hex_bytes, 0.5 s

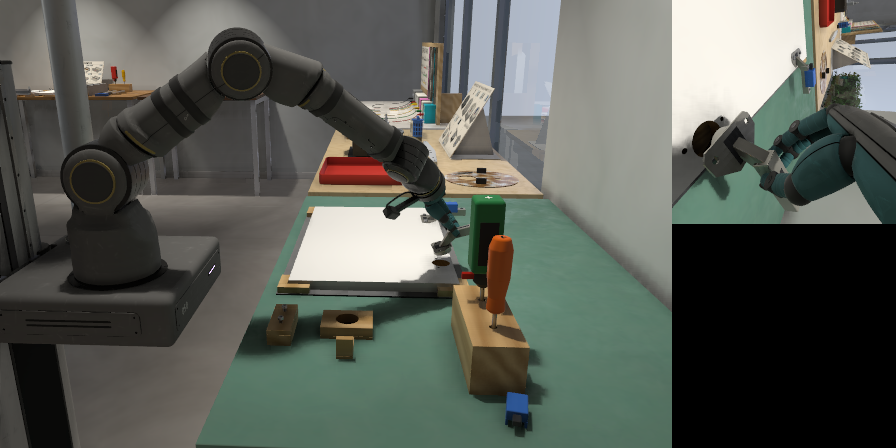R 225 346 1052, 60 80 -4, 7 0 100, 12, tips 13 26 104, 21 51 105, 7 52 105. Base. Camera 435, 0 30 95, 100 1 0

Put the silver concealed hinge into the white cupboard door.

8A87ED8C97E177988DFE4800800800800800800800800800800800800
